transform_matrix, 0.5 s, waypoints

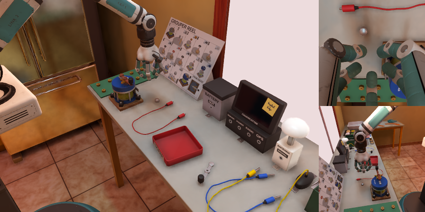R 669 -75 160, 1 -1 -100, -43 90 -1, 34, tips 0 -26 146, 24 -7 146, 14 20 146, -14 20 146, -23 -8 146. Camera -23 -933 810, 52 61 -60, 73 -68 -5
matrix: -0.905 -0.426 0.007 0.669 -0.426 0.905 -0.005 -0.075 -0.004 -0.008 -1.000 0.160; gripper: 0.034; thumb: 0.000 -0.026 0.146; index: 0.024 -0.007 0.146; middle: 0.014 0.020 0.146; ring: -0.014 0.020 0.146; little: -0.023 -0.008 0.146

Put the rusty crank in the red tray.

matrix: -0.987 -0.158 0.003 0.588 -0.158 0.987 -0.002 -0.054 -0.003 -0.002 -1.000 0.210; gripper: 0.037; thumb: 0.000 -0.026 0.147; index: 0.026 -0.008 0.147; middle: 0.015 0.022 0.147; ring: -0.016 0.021 0.147; little: -0.025 -0.008 0.147
